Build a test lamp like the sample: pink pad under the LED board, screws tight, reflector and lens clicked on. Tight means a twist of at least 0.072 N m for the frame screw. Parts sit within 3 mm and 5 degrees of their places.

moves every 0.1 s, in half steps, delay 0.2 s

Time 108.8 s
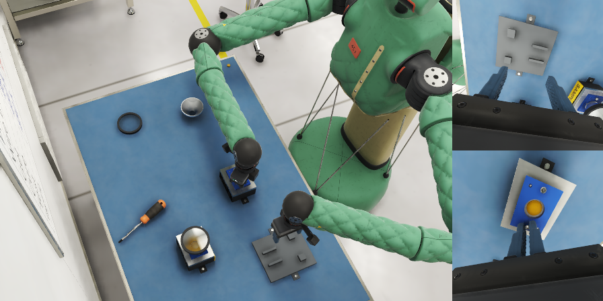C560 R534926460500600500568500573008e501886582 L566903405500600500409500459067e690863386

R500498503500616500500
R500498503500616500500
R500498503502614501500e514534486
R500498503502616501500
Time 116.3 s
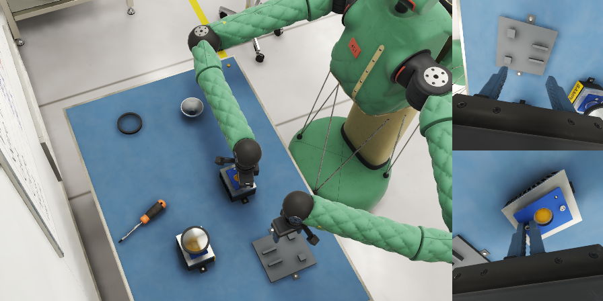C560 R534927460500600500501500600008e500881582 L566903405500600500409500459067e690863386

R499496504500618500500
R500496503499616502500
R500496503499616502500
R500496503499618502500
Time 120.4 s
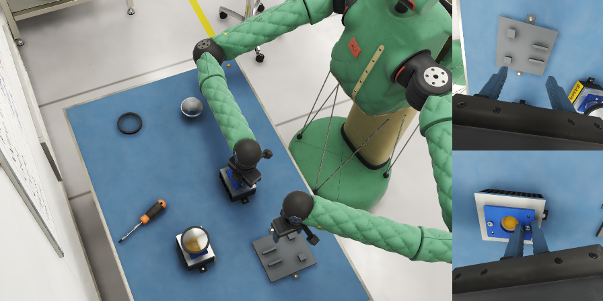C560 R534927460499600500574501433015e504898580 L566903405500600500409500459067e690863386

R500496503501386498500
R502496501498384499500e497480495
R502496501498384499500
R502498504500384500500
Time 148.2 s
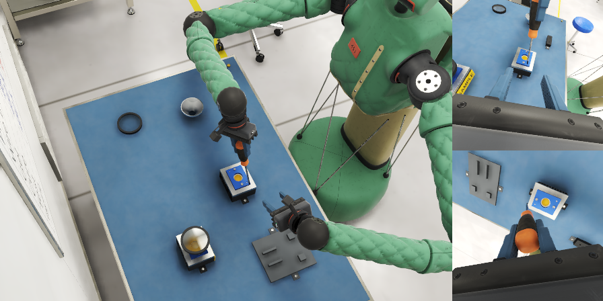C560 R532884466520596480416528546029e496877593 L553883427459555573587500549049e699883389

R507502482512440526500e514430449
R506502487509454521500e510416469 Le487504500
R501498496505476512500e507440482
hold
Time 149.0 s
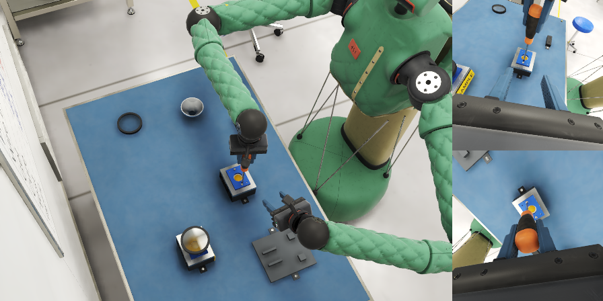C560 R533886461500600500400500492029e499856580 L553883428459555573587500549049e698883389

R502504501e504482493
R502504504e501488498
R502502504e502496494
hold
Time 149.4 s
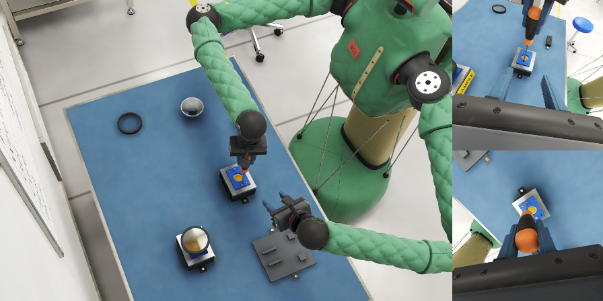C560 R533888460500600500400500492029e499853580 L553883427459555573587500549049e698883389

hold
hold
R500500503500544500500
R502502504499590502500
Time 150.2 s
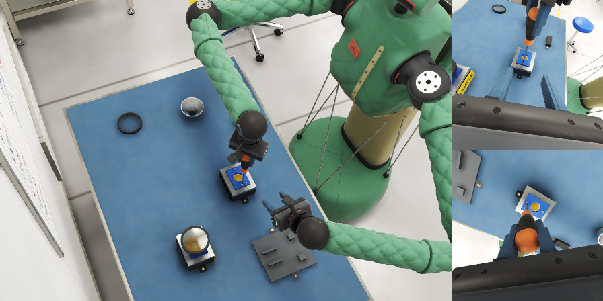C560 R534888461500600500413500550029e499851581 L553883428459555573587500549049e698883389

R503504503500616500500
R503504503500618500500e504494493
R503502500500618500500
R503502500500620500500
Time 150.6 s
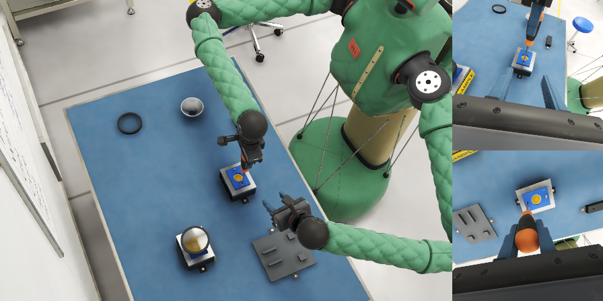C560 R534888461500600500477500597029e499849581 L553883428459555573587500549049e698883389

R503502500500618500500
R502502501498616499500
R502502501497618500500
R502502501500620500500
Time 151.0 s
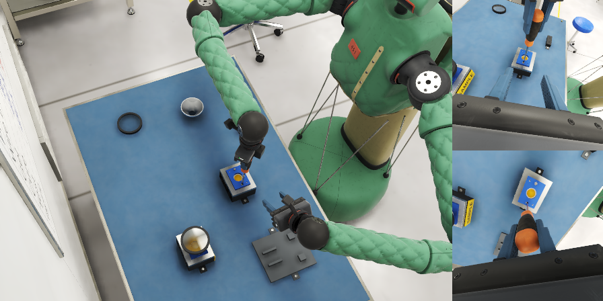C560 R534888460500600500556500583029e499846581 L553883428459555573587500549049e698883389

R502502501500618500500
R500502500500618500500
R500502500498616499500
R500502500498618499500
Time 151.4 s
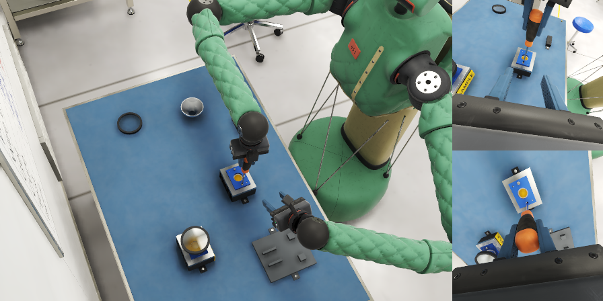C560 R534888460500600500599500515029e499844581 L553883428459555573587500549049e698883389

R500502503498618499500
R500502503498616499500e505488491
R500502503498616499500
R500502503500618500500
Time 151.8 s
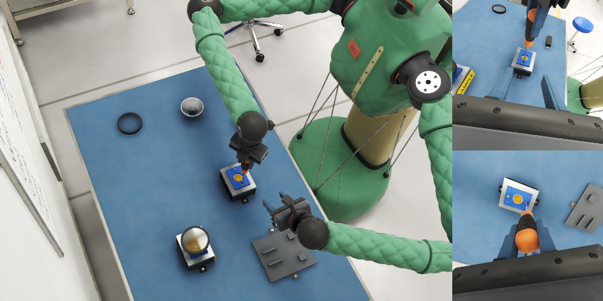C560 R534888460500600500578500438029e500842581 L553883428459555573587500549049e698883389

R500502503500616500500
R500502503498616499500
R499502504497618500500
R500502506497620500500
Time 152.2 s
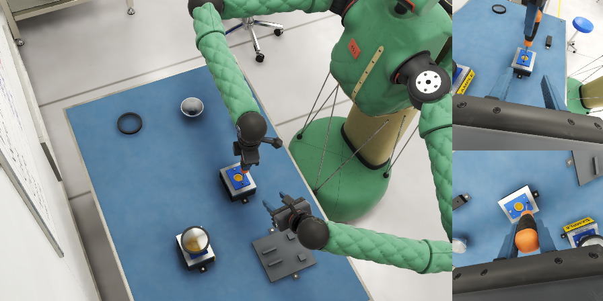C560 R533888460500600501508501400029e500837582 L553883428459555573587500549049e698883389

R500502506497618500500
R502502504499608502500
R500502503500572500500
R500502503498528499500
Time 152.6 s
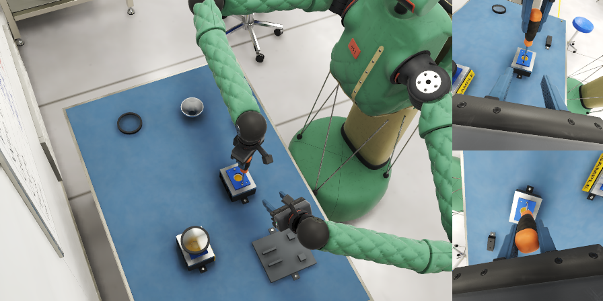C560 R533888460500600500432500427029e501833583 L553883428459555573587500549049e698883389

hold
R500502503497502500500
hold
R502502501499498502500
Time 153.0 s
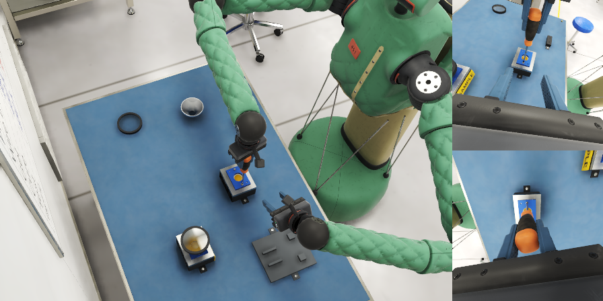C560 R533888460500600501418501443029e501832583 L553883428459555573587500549049e698883389

R502502501499488502500
R502502501499480502500
R500502503497482500500
hold
hold
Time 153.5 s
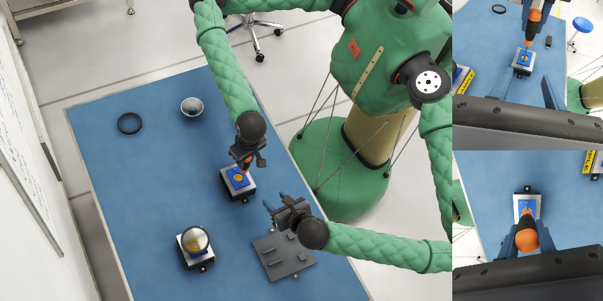C560 R533888460500600501422500438029e501832583 L553883428459555573587500549049e698883389

hold
R502490501
R502480501500498500500
R500476503499486502500
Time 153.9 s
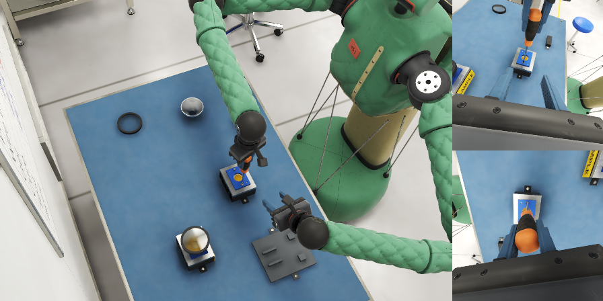C560 R533888460500600500424500435029e501832583 L553883428459555573587500549049e698883389

R499480507499468502500
R499486510500446500500
R498492512500430500500
R498498509500420500500
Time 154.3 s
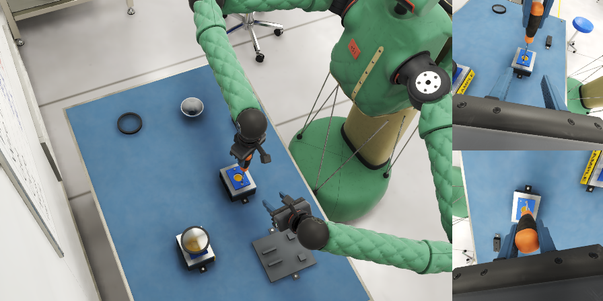C560 R533885461499600500435500424029e501831583 L553883428459555573587500549049e698883389

R498498509500418500500
R498498509500418500500
R498496512500416500500
R498498512500416500500
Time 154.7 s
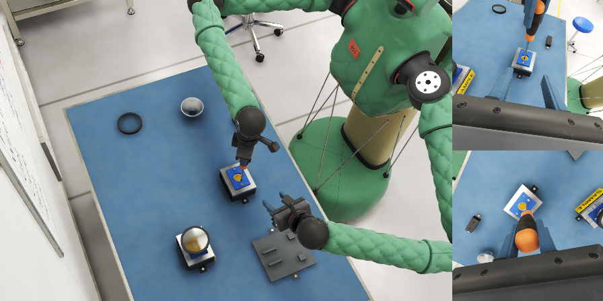C560 R532885462500600500485500401029e500834584 L553883428459555573587500549049e698883389

R498498512500418500500
R498498512500416500500
R499496510500416500500
R498496509500416500500
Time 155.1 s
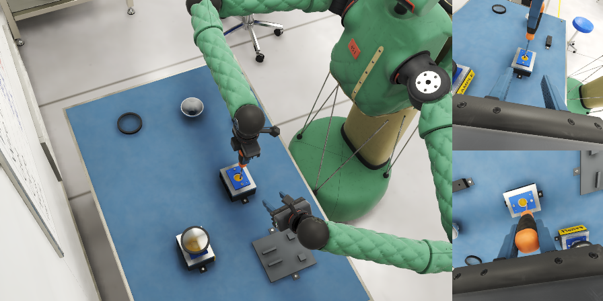C560 R532885464500600500543500410029e499838586 L553883428459555573587500549049e698883389

R497498510500416500500
R497498510500418500500
R498496512500416500500e500514494
R498496512500416500500e500514494
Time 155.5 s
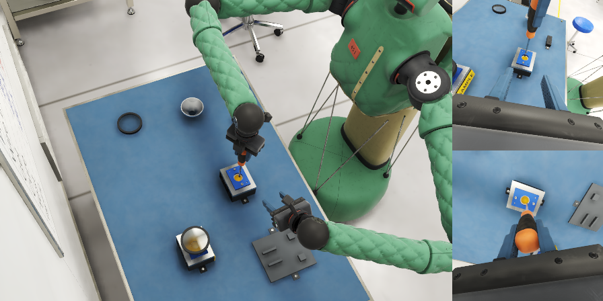C560 R531885465500600500586500450029e498841587 L553883428459555573587500549049e698883389

R498496512500416500500e500516494
R498498509500416500500e500518494
R498498509500416500500
R499498510500416500500
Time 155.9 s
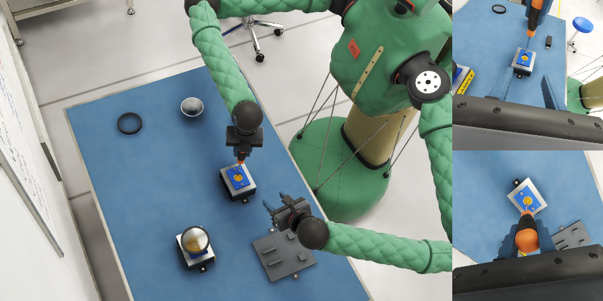C560 R530885467500600500600500506029e497843588 L553883428459555573587500549049e698883389

R498498512500418500500
R498496512500418500500
R497496510500418500500
R497496510500416500500
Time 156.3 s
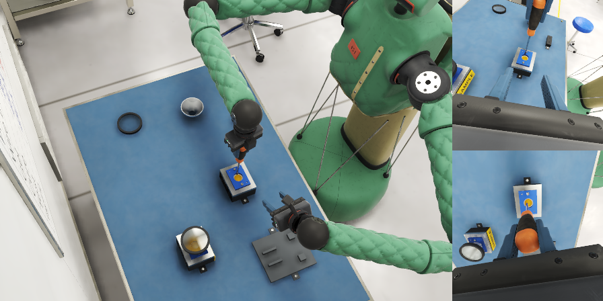C560 R530885468500600500575500567029e496846590 L553883428459555573587500549049e698883389

R497498510500416500500
R498498512500416500500
R499498510500416500500
R499496510500416500500
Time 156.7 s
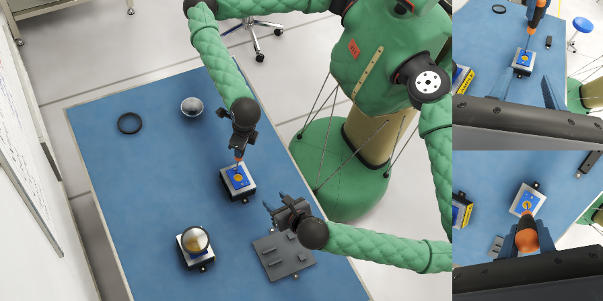C560 R529885470500600500532500595029e496847591 L553883428459555573587500549049e698883389

R498496509500416500500
R497496510500416500500
R498498512500418500500
R498498512500416500500
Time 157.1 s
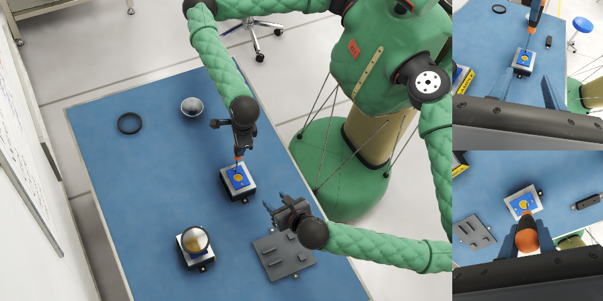C560 R528885471500600500473500596029e495850592 L553883428459555573587500549049e698883389

R498498512500416500500
R498496509500418500500e501504496
R498496509502418501500e501502496
R497496510502416501500
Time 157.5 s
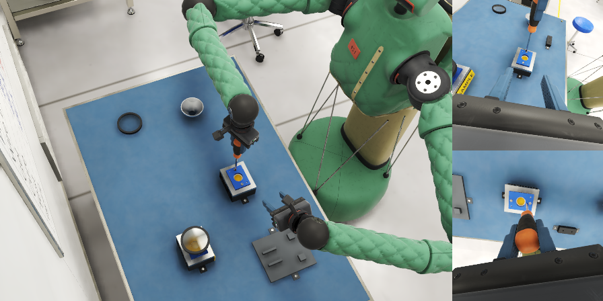C560 R528886473500600500424500565029e495852593 L553883428459555573587500549049e698883389

R498498512500420500500
R499498510500434500500
R499496507500448500500
R499496504500472500500
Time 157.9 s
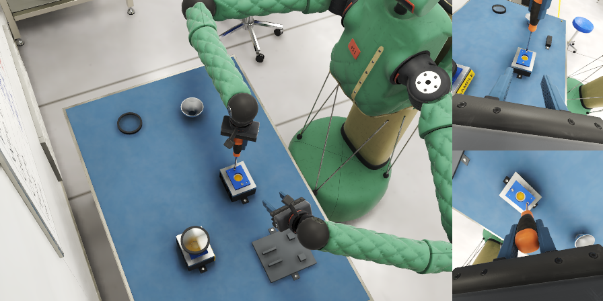C560 R527886474500600500401500514029e495852594 L553883428459555573587500549049e698883389

hold
hold
R502496504
hold
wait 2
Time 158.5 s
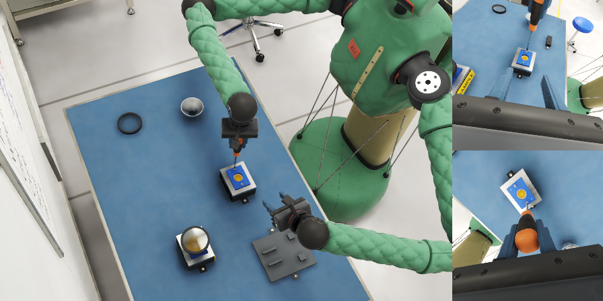C560 R527886475500600500400500496029e494853595 L553883428459555573587500549049e698884389

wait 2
R502500504 Le492498501
R502506504
R502510504
R502514504500498500500
R500506503
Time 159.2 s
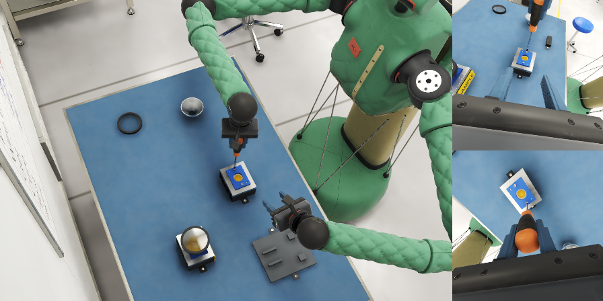C560 R527887475500600500400500497029e494852595 L553883428459555573587500549049e699882389

hold
hold
R502502504500546500500
R503502505500592500500
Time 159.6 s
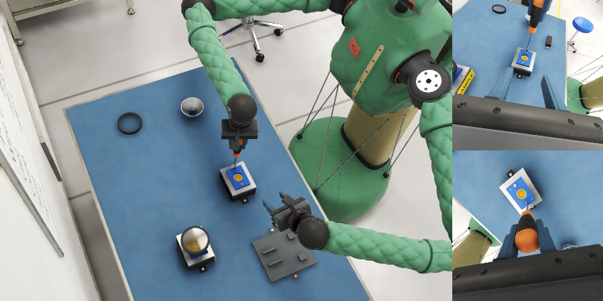C560 R527888475500600500400500496029e494854595 L553883428459555573587500549049e699882389

R505502504500616500500
R505502504500614500500
R504502501500618500500
R504502501500618500500
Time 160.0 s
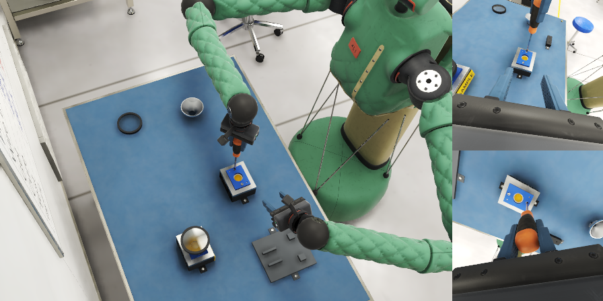C560 R527888475500600500415500553029e494853596 L553883428459555573587500549049e699882389

R504502501500618500500
R504502501500616500500
R504502501500616500500e503492490
R503502500500618500500
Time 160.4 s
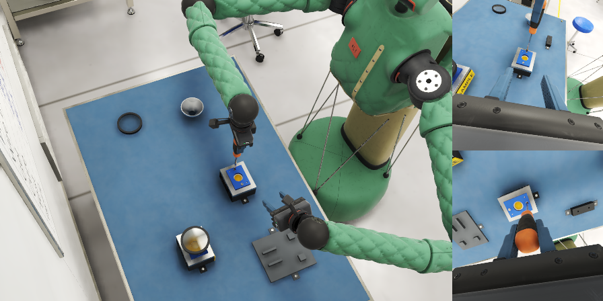C560 R528888475500600500481500598029e494852595 L553883428459555573587500549049e698882389

R502502501498616499500
R502502501500616500500
R502502501500616500500
R500502500500618500500
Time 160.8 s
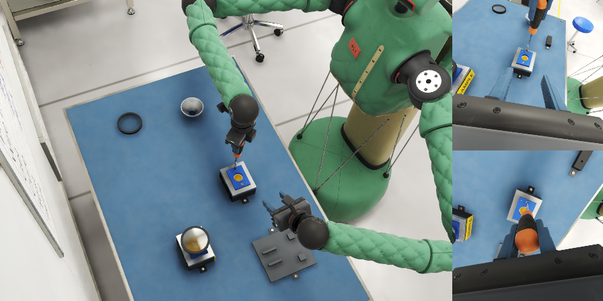C560 R528888474500600500559500581029e494849595 L553883428459555573587500549049e698883389

R500502500498618499500
R500502500500616500500
R500502500500616500500
R499502502500620500500
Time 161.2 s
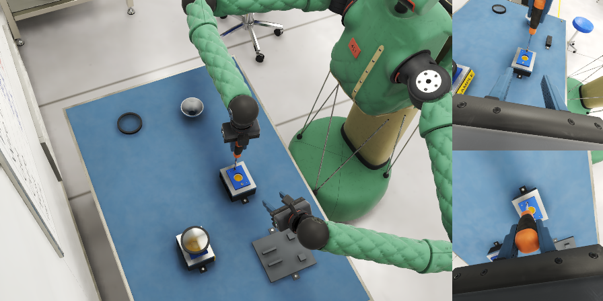C560 R528888474500600500600500502029e495847595 L553883428459555573587500549049e698883389

R500502503498616499500
R499502504497618500500
R499502504498616499500e502490494
R497502503498614499500
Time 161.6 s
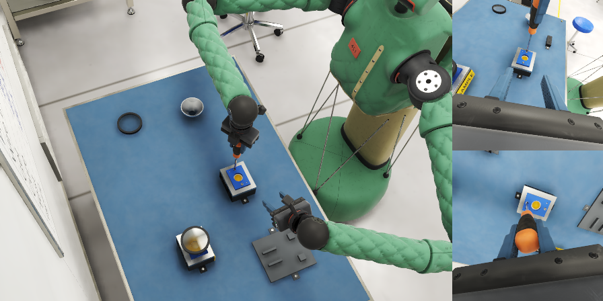C560 R527888474500600500570500428029e495845596 L553883428459555573587500549049e698883389

R500502503500588500500
R502502501500560500500
R500498503500498500500
hold
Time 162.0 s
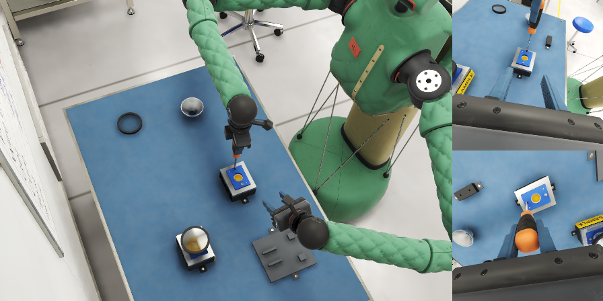C560 R527888474500600500519500402029e495842596 L553883428459555573587500549049e699882389

hold
hold
hold
R502500504500514500500
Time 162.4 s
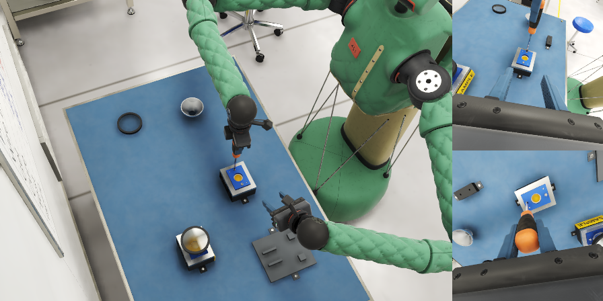C560 R527888474500600500524500403029e495842596 L553883428459555573587500549049e698882389

R500502503500530500500
R500502503500540500500
R500502503500540500500
R500502503500542500500 L500498503
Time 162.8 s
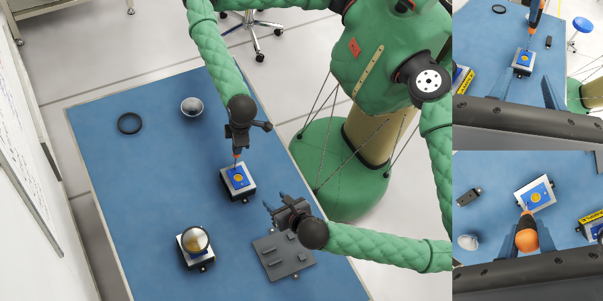C560 R527888474500600500508500400029e495842596 L553883428459555573587500549049e699882389

R500498503500494500500
hold
hold
hold
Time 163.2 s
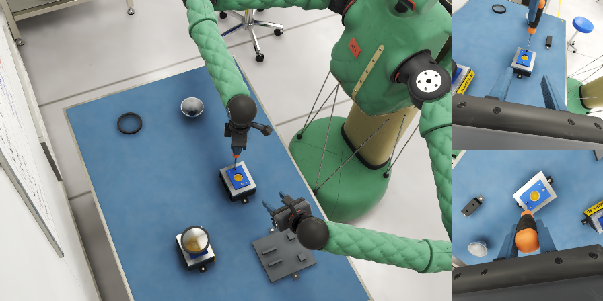C560 R527888474500600500503500400029e495842596 L553883428459555573587500549049e698882389

hold
R500482503500496500500
R502468501497490500500
R502468501494466500500
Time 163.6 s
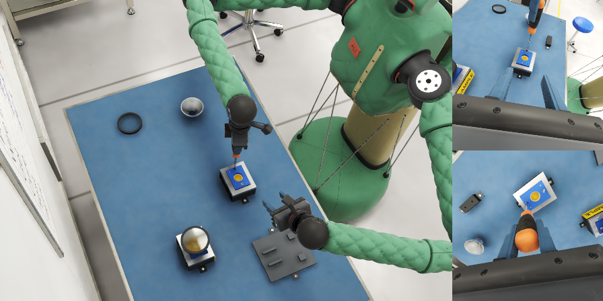C560 R527888474500600500504500400029e495842596 L553883428459555573587500549049e699882389

R503482503492442501500
R502492501489424501500
R500496500486422501500
R502498501487420500500
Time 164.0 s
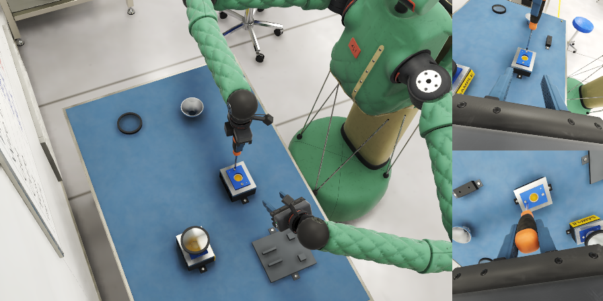C560 R527884474500600496533496406029e495841598 L553883428459555573587500549049e699882389

R503496500487420500500
R506496500487420502500
R504496501487420502500
R504494501485420506500
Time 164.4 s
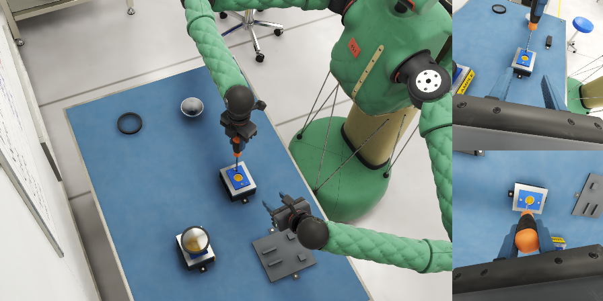C560 R527884473505599487583489445029e493848601 L553883428459555573587500549049e699882389

R502494501482420509500e498522506
R502496501482422511500
R502496501481420513500
R504496498481420513500
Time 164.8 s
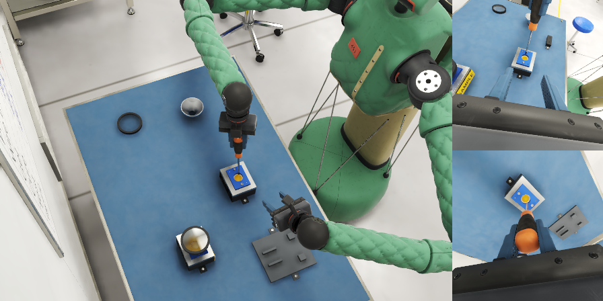C560 R528883473508598481599490492029e493851603 L553883428459555573587500549049e699882389

R503494500481422513500
R503494500480422512500
R502496501478422513500
R502496501479422516500
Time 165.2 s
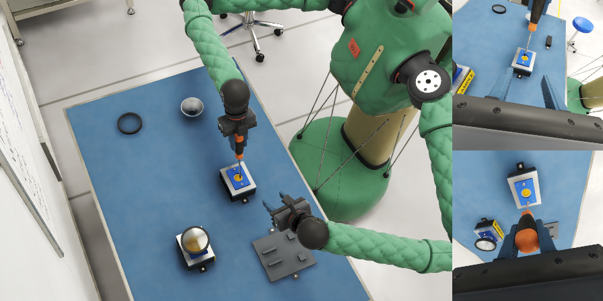C560 R528883472512596474588502547029e492856606 L553883428459555573587500549049e699883389

R504496501478422520500
R504494501476424522500
R503494500475426523500 L500496506
R503496500474428525500e500526506 L491496523
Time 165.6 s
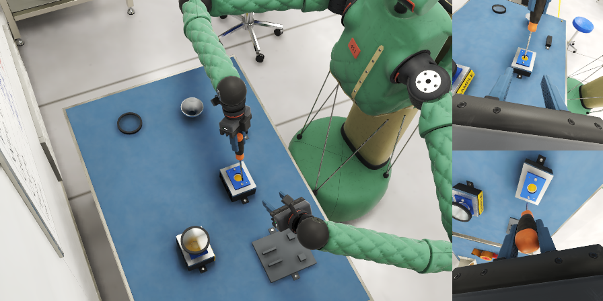C560 R528883472517593467544523587029e491863609 L553883428459555573587500549049e699883389

R503494500474426525500 L478496544
R502494501475426523500 L463496568
R502496501475430523500 L454498582
R502494501479442519500 L449496591
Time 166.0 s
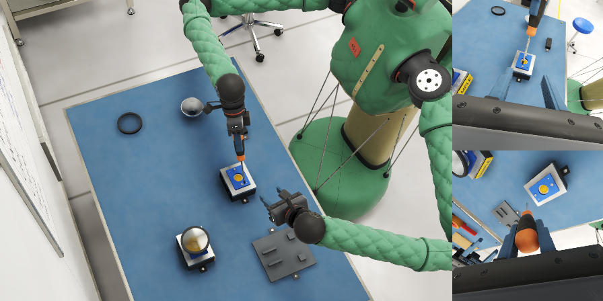C560 R529882471519590460497541591029e491866612 L550883433459555573587500549049e696882389

R504496501484456515500 L450496594
R503496503491476508500 L451498592
R503496503496490505500 L452502590
R502496504 L458512577
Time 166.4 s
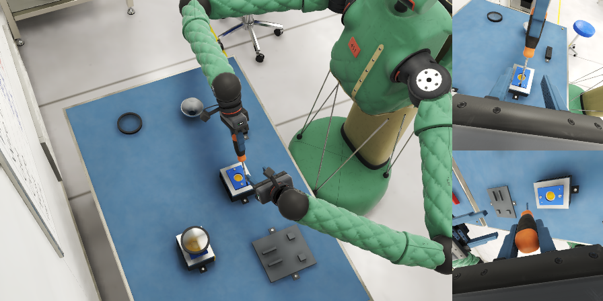C560 R529882471524587457459549577029e491870613 L540883451459555573587500549049e684886389

L464522567e444518507
L474524552
L480518538500500500460
L491510523500500500460
